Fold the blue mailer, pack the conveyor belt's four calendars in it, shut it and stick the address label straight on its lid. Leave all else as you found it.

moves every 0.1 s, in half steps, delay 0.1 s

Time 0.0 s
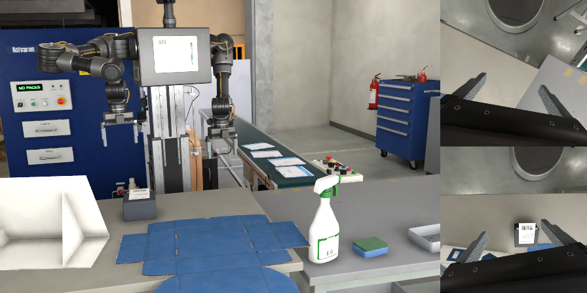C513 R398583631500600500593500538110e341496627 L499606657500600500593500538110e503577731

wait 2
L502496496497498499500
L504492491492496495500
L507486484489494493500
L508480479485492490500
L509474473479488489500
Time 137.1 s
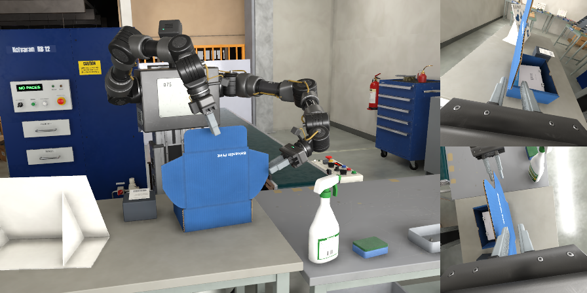C513 R494559553533594510527501404020e421488591 L536598575413542475472499596030e588541658

R500500500500500500540 L447498485
R500500500500500500540 L484498496500500500500
R501500502500500500539
hold
hold
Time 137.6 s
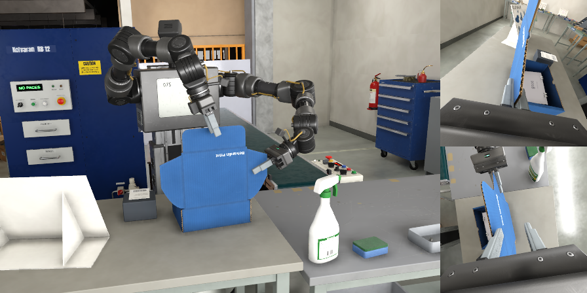C513 R494560552533594510527501404053e421488591 L524598572413542475472499596002e585541654

R497502507
R490514534
R483530561500498500500
R483548564
R484562552
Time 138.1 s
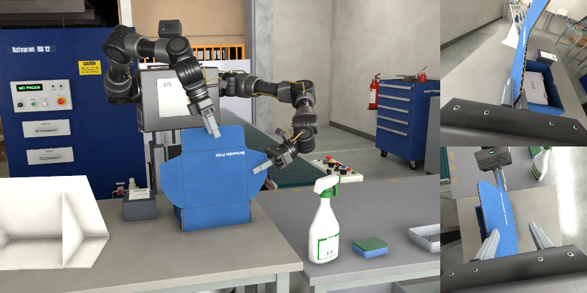C513 R493562559533594510528501404062e415487590 L524598572413542475473501596002e585541654

R487570533
R491570517498500501489
R495564508
R495562503499498503475
R499556494e514526492 L500500500
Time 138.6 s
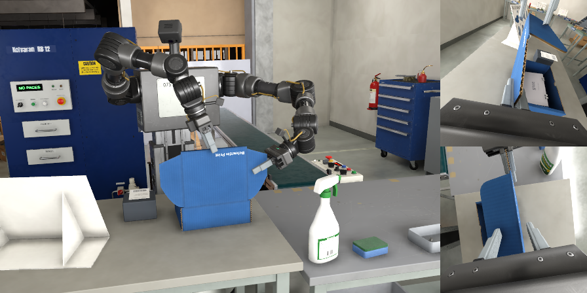C513 R490577567533594510527501404052e410494585 L524598572413542475472500596002e585541654

R502548485500500500481
R505534481
R504524484498500501489
R504512484
R504506488498500501496
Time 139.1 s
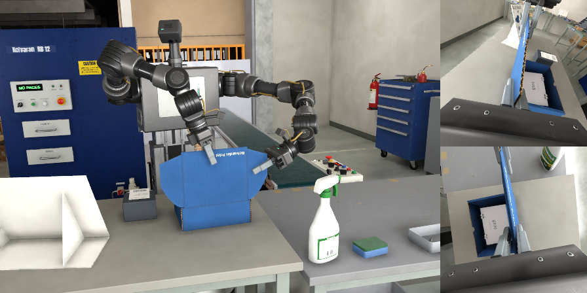C513 R491587564533594511528501404011e413500583 L524598572413542475472499596002e585541654

hold
R501500497499500498540
R500500500499500498540
R499500503499500498540
R496494509499500498540
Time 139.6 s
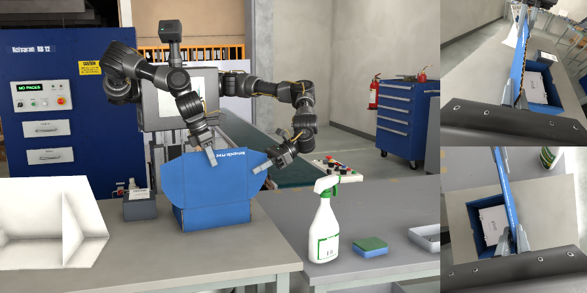C513 R491588563532594511528502404020e414500583 L524598572413542475472499596002e585541654

R495486515499500498531 L498500501500500500528
R494474518
R494462518 L501500502
R496448512
R495436503 L503500501
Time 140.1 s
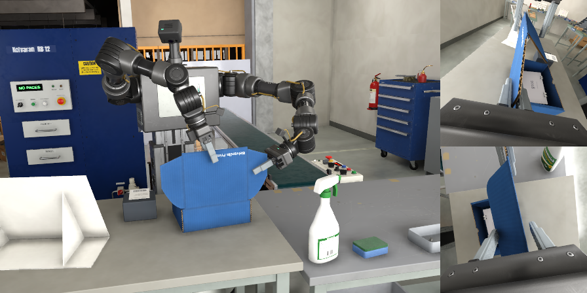C513 R490583567533594510528501404065e411496584 L524598572413542475472499596016e585541654

R480432491498508497500 L505500501
R458440481497520490500 L516498504
R428468469494534483500 L553498515500498500500
R405498459494542478500 L588498526502494499540
R395512454493546474500e349528493 L599500529502488499500
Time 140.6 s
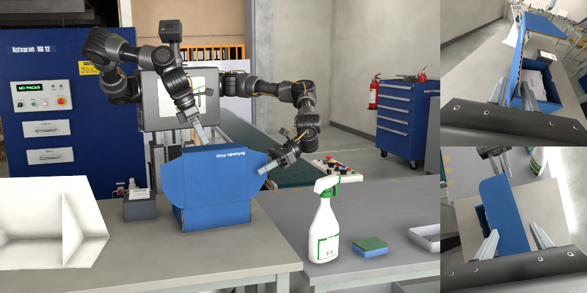C513 R482568563540592502514496401065e396489585 L530598573413542474471499596030e587541656

R398514454492546475500 L585500521501480497500
R396512455492548475500 L555500509504464495500
R396514455492548475505 L526498496506450494500
R400522455492546475500 L508500490506444494500
R410536456492548475500e407558524 L510500489506442494500
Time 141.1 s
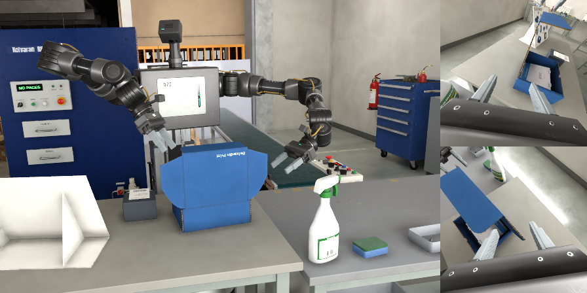C513 R454571551556579474469491405065e357499587 L548598577424546454447498585070e597540672

R438562460492548475500 L513500490509442495500e518496541
R466586467492548475500 L515502491509440495500e511492526
R482600471492546475500 L516500492506442494500e506492513
R487600475493544476500 L516500492506442494500
R492566486495528484500 L516500495508442493500
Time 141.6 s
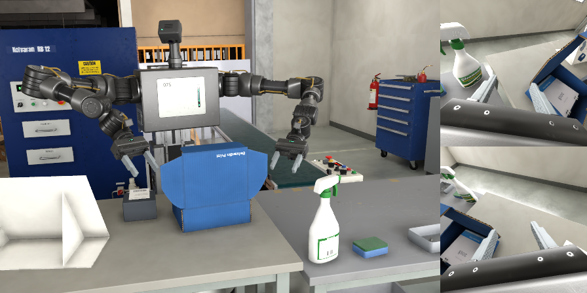C513 R439589541554562444430497429070e343519588 L551598574460553425411497545070e601539681

R498524497 L514500496508446493500
L509498499504464495500
hold
hold
hold
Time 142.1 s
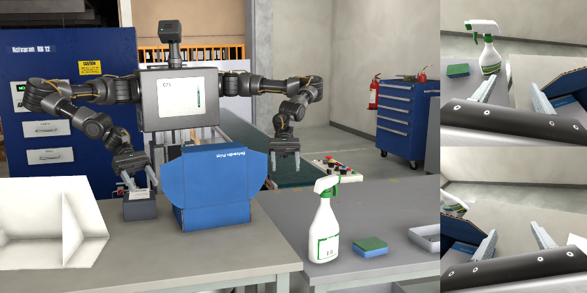C513 R437598540551557436422501438070e343528587 L554598574492558419400500510070e599538677

R516500504501500502500 L475502489
R529500508 L453500484503502501500
R523500519500492500500 L457500498501510502500
R510500532499480498500 L472500519498520501500
R511500542498468497500 L465500531496530500500
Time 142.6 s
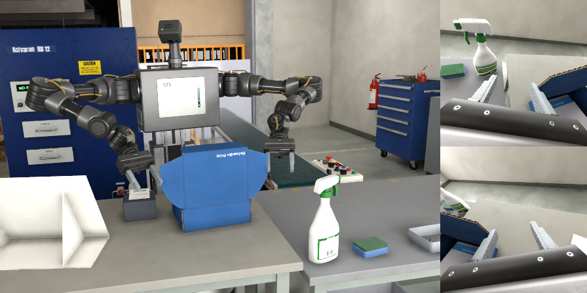C513 R441598541552558437423500437069e346527586 L548598572490558419401499512069e598538673

R520500541497462495500 L459500525495536503500
R528500535499462494500 L457500514494540506500
R528502527499462494500e484524508 L461502505495540503500e500504504
R528502523497460495500e490520506 L465502505495540503500e499500498
R526500524497460495500e497508499 L464502506495540503500e497500490
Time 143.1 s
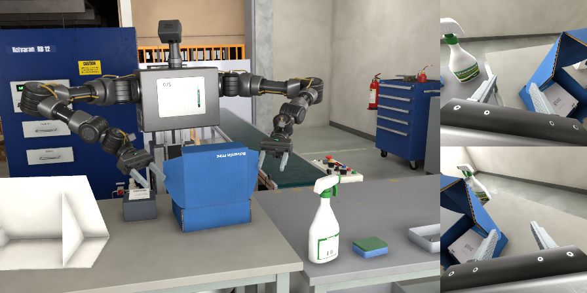C513 R445598550571554455446501416070e339532590 L540597578464554424409499542070e600540679

R525500522499460494500e506504494 L465500505493538504500
R529496520499460491500 L466498502494538506500
R531498516499460491500 L467498499496540505500
R532498514500462493500 L467498496496540505500
R531498512500462493500 L467498492497540507500
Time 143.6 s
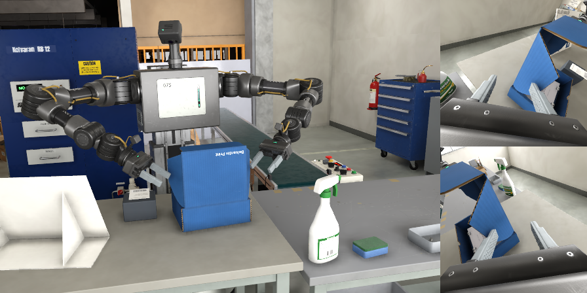C513 R452598555585549484480502402070e341534589 L531598578437550440430499571070e598541675

R532498511500462493500 L468500489497538507500
R533500508500462493500 L468500489497538507500
R533500508500462493490 L468500489497538507490
R537500510501462495500 L465500488498538504500
R541500510501464497500 L459500487498536504500
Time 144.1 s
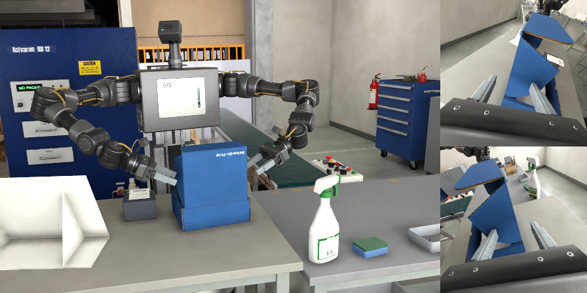C513 R460598558589544515516502401064e352536583 L523598576417544465460498592070e591542662

R542500512501474497500 L458500488499526503500
R540502516500486500500 L459502490500514500500
R531500516500500500500 L466500495500500500500
R522500513498510501500 L475500501499490498500
R505504523492514498500e480496505 L487504517492486498500
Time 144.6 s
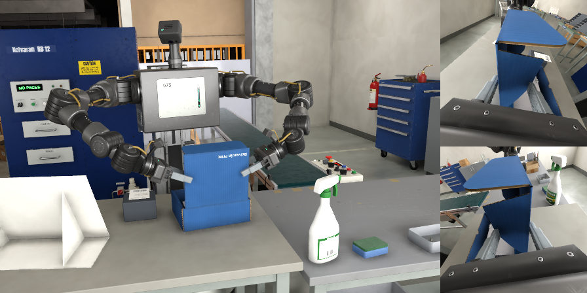C513 R470597561585542533535502407060e365537578 L513598574411542482479498598060e582542651

R490504537485512495500 L492504533484488496500
R481510546480506494500 L490510546480492494500
R482516548477502493500 L486514550477498493500
R484524547477500493500 L485522549475500494500
R484530547475500494500 L484530547475500494500
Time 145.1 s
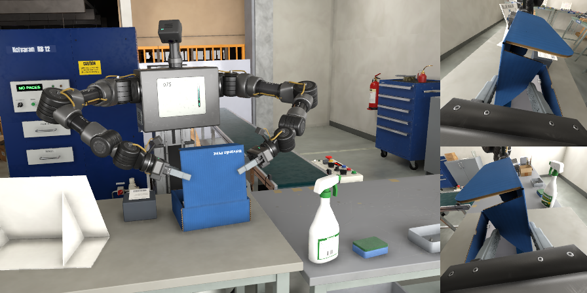C513 R468599571589542520528487405060e357537581 L509600582415542469472513595060e590543661

R487534545474500492500 L487536545477500493500
R488538542477500493500 L488540542477500493500
R492540533480500494500 L490540534480500494500
R494534525484500496500 L497532525484500496500
R497522514492500498500 L520512525491500496500e513500525
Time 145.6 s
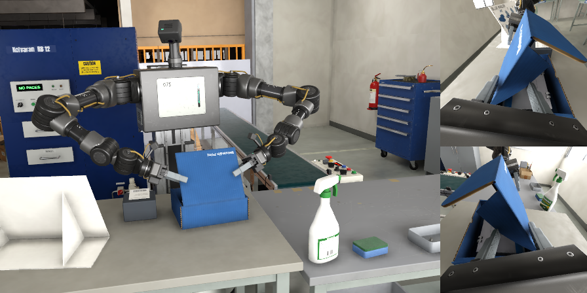C513 R465608582591539511526464410060e351544584 L506608593417539460473536589060e594549669

L544488527499500498460e524478539
L559470528503500501460e527468544
L555464521506500499460
L528456492521496488460
L498446466537494475464
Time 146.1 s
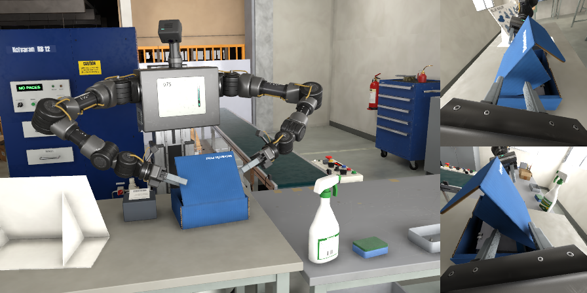C513 R464611583592538509526460412060e350546585 L516605600418540459474539588036e599545679

L475446459547494469500
L466454471548492467500
L451474497548490467500
R500502500 L441494522542492470500e430424419
L455514530527496479500e451462446
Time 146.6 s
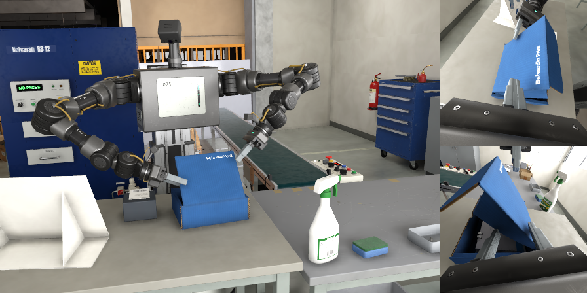C513 R464611583592538509526460412060e350546585 L510594594435572475474509596000e590522661

R496500500 L480526524e483500480
R476490498 L495526519e502514499
R454474493500500500460 L499522514e503512501
R434468491500500500460e435480535
R431460495502502503460e428482544
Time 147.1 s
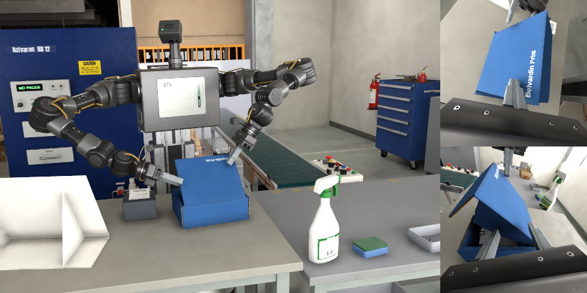C513 R459609583592539510526460412060e345544587 L504598600443580483472500596000e584519654

R452438522502506520460e440454536
R485418556499510538462e475418513 Le500500500
R515426587497514546500e526402482
R536452602497514549500e594398447
R555494586497514549500e661416421
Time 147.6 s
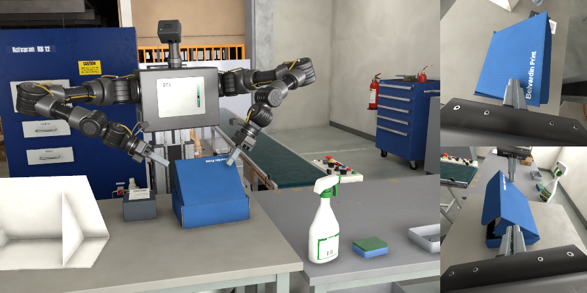C513 R450593593581558503527467410000e336528592 L504599600443580483472500596000e584519654

R569526564497514546500e719440421
R582550551497514546500e755466439
R591564543496514544500e765494470
R571550532498510532500e698504499
R535524516498506515500 L498500501
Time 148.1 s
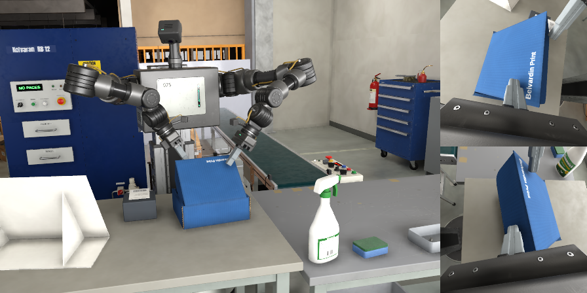C513 R469600610550586493528477407000e391516576 L504599600443580483472500596000e584519654

hold
R497500499500500500500
hold
hold
R505514509 L501502518
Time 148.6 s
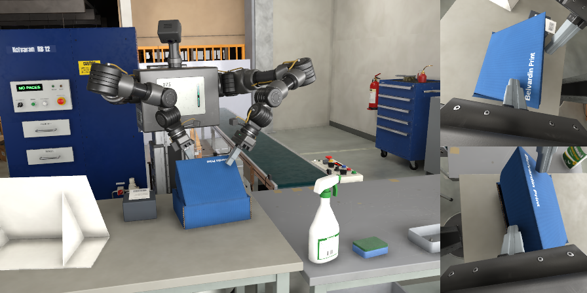C513 R473603612544589492527478406000e403516577 L504599600443580483472500596000e584519654

R510534520 L502506546500498500500
R511544519 L501512551
R509542506 L498518536
R502542499 L496528524
R497546502 L493538519
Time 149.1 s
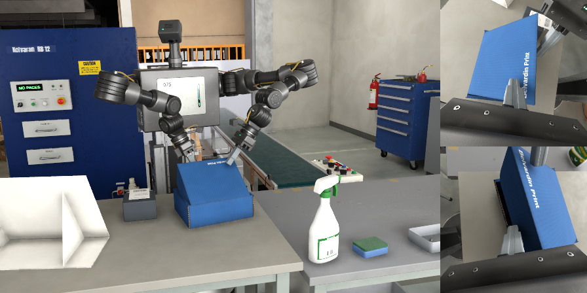C513 R475612615544589492527478406000e408526576 L504602609443580482471501596000e588522658

R496542505 L493542519
R497532507 L496540516
R485500509 L496544516
R465460512 L498552515
R459436487e456432496 L497552511
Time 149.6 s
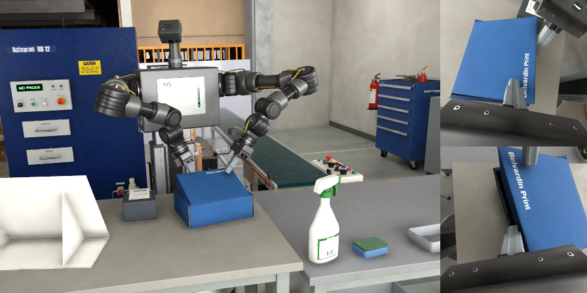C513 R473619616544589492527478406000e407533576 L502611613442580482471500596000e588528658

R466436448e415436495 L498546508
R479454442e419458498 L498536504
R490480468 L499528503e494516494
L500518500e497506495
R503500501 L501514502
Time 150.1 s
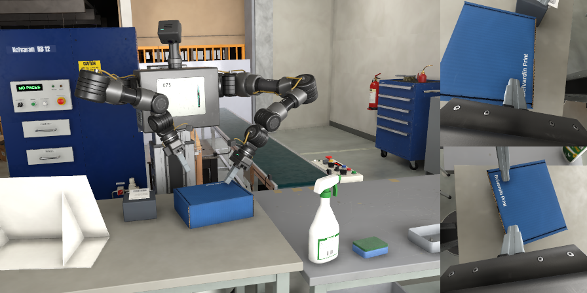C513 R466606608544589492527478406000e393520575 L502622615443580483472500596000e588536657

L501512502
hold
hold
hold
R502498499502502499532 L501504502
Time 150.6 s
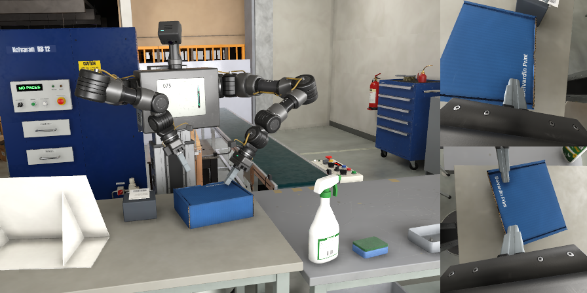C513 R466606608544589492527478406000e393520575 L502623615442580482472501596000e587537657

R498484497513512494500 L503466501
R492470495523524488500 L508422498502500499513
R486478497532534483500 L529406482503496493500
R485496498540540481500 L556420466506490487500
R487506494541544480500 L580444451507486481500e497426511
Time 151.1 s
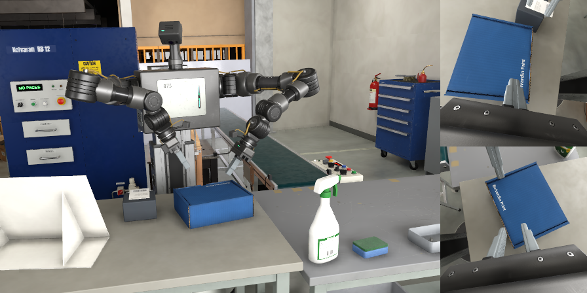C513 R465602607550587498511491401032e382522576 L505611614444581483470500596000e589527659

R489508490541544480500 L594464443511486479500
R488508491541544480500 L600474442511486479500
R488506491541544480500 L600474444511484479500
R488504491540546481500e427546526 L600474444510484478500
R485506490541546482500e433540529 L599472443508484479500
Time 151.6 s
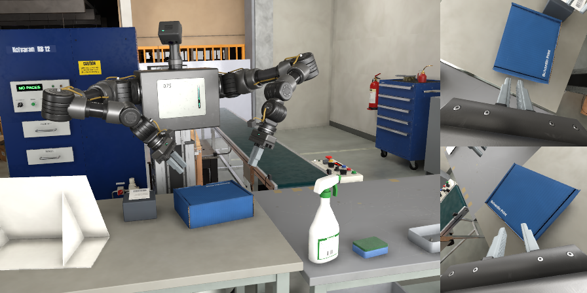C513 R462604605566575505473531409032e359537580 L529600599461591484458498591013e587512660

R484508489542544484500e439536530 L600474442508484479500
R486508488540546485500 L594476447508484479500
R486506488540546485500 L557484468505490485500
R484506489540546485500 L521494488
R484506489540546485500
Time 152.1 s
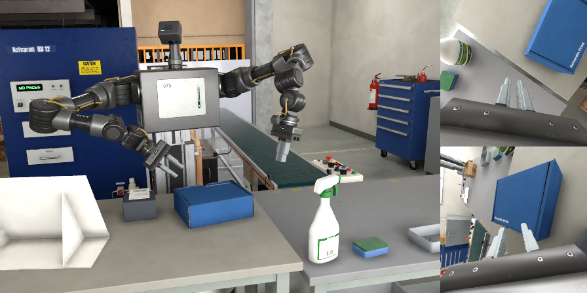C513 R458606602578563500448565445032e344546588 L552593586479597487446500584013e579505654

R484508489540546485500
R485508486540546485500
R483508484538546486500 L500500500
R482508485538548486500e478520522
R480508486537548487500e484518519
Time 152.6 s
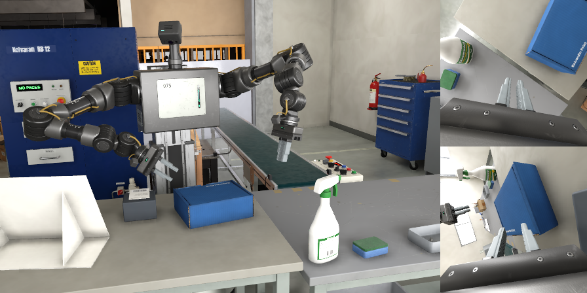C513 R453608599583554487445583498032e334554596 L552593586480597486446500584013e579505654

R480510486537548487500
R481512484537550487500
R481510484537550487500
R481510488535544488500
R488506491521528492500
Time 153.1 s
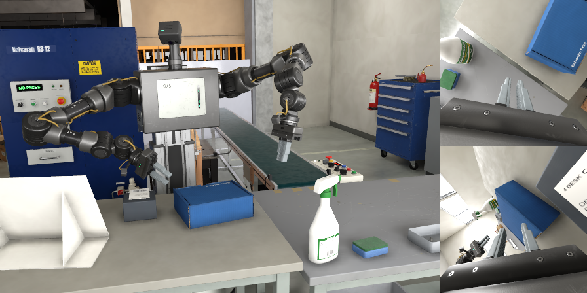C513 R448610595579552468466581549032e331559600 L552593586480597486446501584013e579505654

hold
R500500500500502500500
hold
hold
B499500499
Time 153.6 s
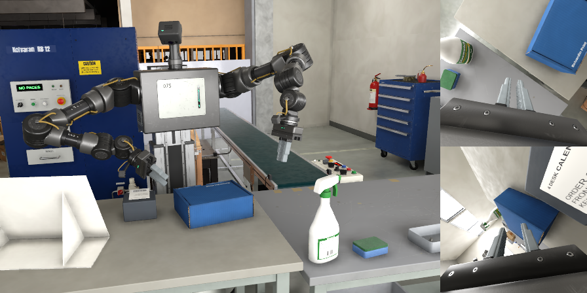C513 R446611593577553463476576560032e330561601 L552593586480597486446501584013e579505654

B491500492
B477500480
L496496505 B463501467
R492494510 B452502458
L493494504 B446502453
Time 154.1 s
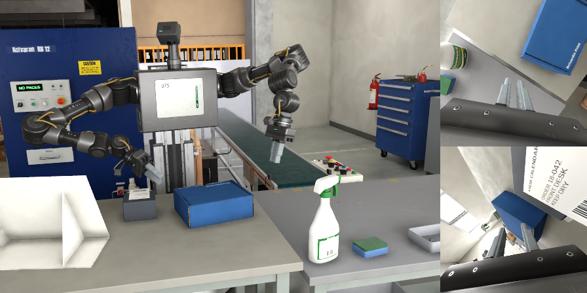C513 R438612601574553460479576561032e322561616 L543594588479597488451500587013e573505655

B449502456
B456502462
L505504497 B468501473
B483500487
R504502495 L505502497
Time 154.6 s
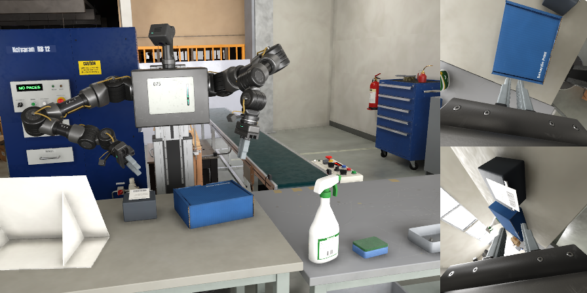C513 R413611629568552448489577563032e302561660 L515593600478597491465501593013e556505660

hold
hold
hold
L498496504
hold
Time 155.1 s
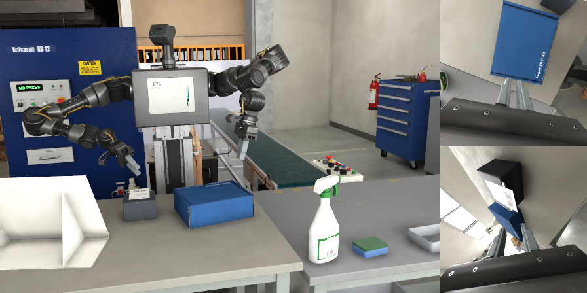C513 R413611629567553448489577563032e302561661 L515593600477597491465500594013e556505661

hold
R506532471
R510562447500498500500
R511564442
R508548448
